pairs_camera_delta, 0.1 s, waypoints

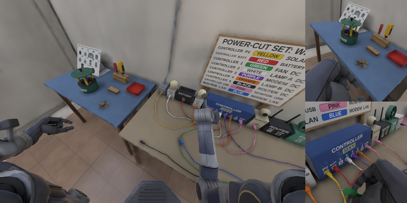R 354 90 676, 2 17 99, 100 4 -3, 1, tips 16 36 124, 16 59 125, 7 45 63, -10 42 56, -22 41 51. L -381 109 467, 56 17 81, 62 56 -55, 9, tips 15 -30 124, 16 -64 126, 6 -43 74, -10 -40 66, -21 -39 60. Base. Head 0 46. Camera 671, 0 -70 -72

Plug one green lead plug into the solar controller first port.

R: position x=+85 y=+1 z=+32 rotation rx=-0.2 ry=+12.4 rz=+12.6 grip=-1 thumb thumb_x=+0 thumb_y=+10 thumb_z=-3 index index_x=+1 index_y=-10 index_z=-3 middle middle_x=+0 middle_y=+0 middle_z=+0 ring ring_x=+0 ring_y=+0 ring_z=+0 little little_x=+1 little_y=-1 little_z=+1 | L: position x=+0 y=+0 z=+0 grip=-1 thumb thumb_x=+0 thumb_y=+0 thumb_z=+0 index index_x=+0 index_y=+0 index_z=+0 middle middle_x=+0 middle_y=+0 middle_z=-1 ring ring_x=+0 ring_y=+0 ring_z=+0 little little_x=+0 little_y=+0 little_z=+0 | base forward=+0 left=+0 turn_left=+0.0 | head pan=+0.4 tilt=-0.3
